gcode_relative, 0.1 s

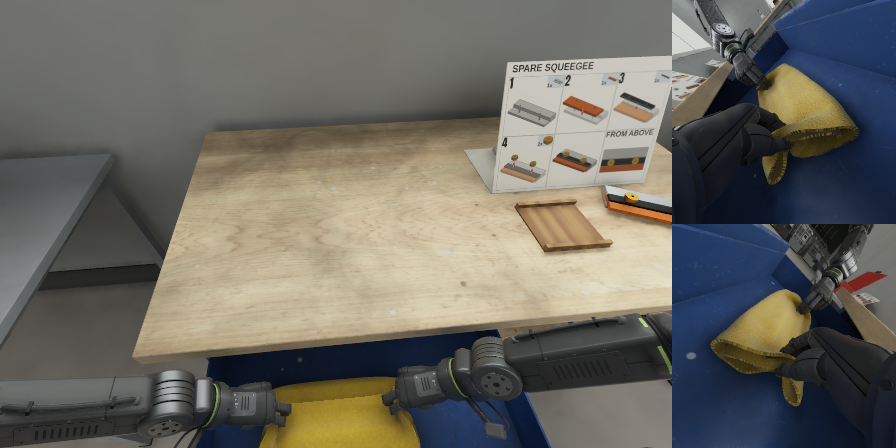R 236 -150 754, 0 13 -99, 2 99 13, 5, tips 13 43 104, 21 59 106, 6 61 105, -8 36 47, -18 35 43. L 238 106 754, 1 -12 -99, -1 99 -12, 1, tips 13 -46 102, 21 -59 105, 5 -61 105, -9 -36 47, -18 -35 43. Base. Head -6 49. Camera 130 -8 1417, 65 -7 -75, -10 -99 0

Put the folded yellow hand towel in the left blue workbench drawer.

T1 G91 G1 X2.2 Y-0.8 Z-0.7 A-0.7 B-0.1 C-0.2 S0.0
T2 G91 G1 X2.5 Y0.7 Z0.0 A0.6 B-0.2 C0.4 S0.0
